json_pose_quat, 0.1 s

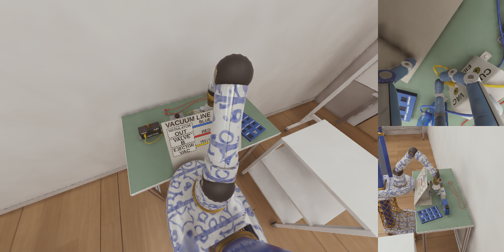R 450 -201 57, -2 0 -100, 100 5 -2, 38, tips 0 -64 147, 8 1 137, -9 1 138. Base. Head -22 54. Camera 9 123 718, 55 -22 -81, -37 -93 0
{"arm": {"position": [0.450, -0.201, 0.057], "rotation": [0.005, -0.688, -0.726, 0.008], "gripper": 0.038, "thumb": [0.000, -0.064, 0.147], "index": [0.008, 0.001, 0.137], "middle": [-0.009, 0.001, 0.138]}, "base": [0.000, 0.000, 0.000], "head": [-0.384, 0.941]}

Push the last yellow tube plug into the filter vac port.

{"arm": {"position": [0.451, -0.204, 0.054], "rotation": [0.003, -0.691, -0.722, 0.009], "gripper": 0.022, "index": [0.000, 0.000, 0.133], "middle": [0.000, 0.000, 0.133]}}
